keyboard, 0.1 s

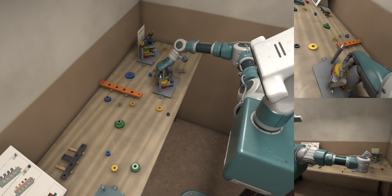R 93 862 928, 1 99 -17, -98 -3 -21, 9, tips 18 30 107, 19 63 109, 7 45 63, -10 43 56, -22 42 51. Base. Camera 924, 0 74 67, 100 0 0

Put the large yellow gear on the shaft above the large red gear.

> thumb 0 -3 1 index 0 2 1
